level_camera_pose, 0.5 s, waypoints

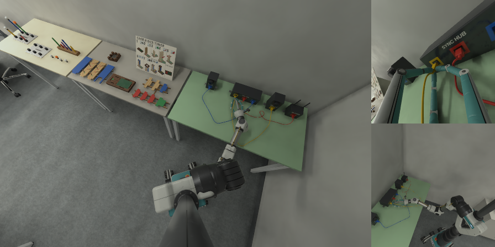R 444 1058 701, -5 11 99, 33 94 -9, 8, tips 0 -7 198, 12 8 200, -7 7 199. Base. Camera 1099, 0 92 40, 100 0 0
R611765425495511599533594491008t500500500i500500500m500500500 B500500500

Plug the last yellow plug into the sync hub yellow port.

R611764426519511598530594484000t500504499i500501498m506493497
